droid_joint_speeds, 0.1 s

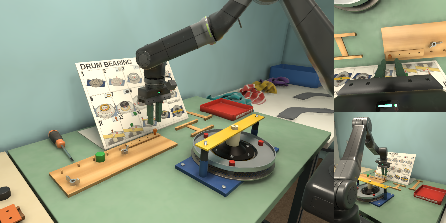R joints -27 53 62 0 65 28, 643 226 924, 0 0 -100, 2 100 0, 25. Torso joints 464. Base. Camera 76 754 1239, 65 -68 -34, -72 -70 2

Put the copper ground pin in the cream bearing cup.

[0.00, 0.05, 0.01, 0.00, -0.06, 0.00, 0.78, 0.000, 0.000, 0.000, 0.00]
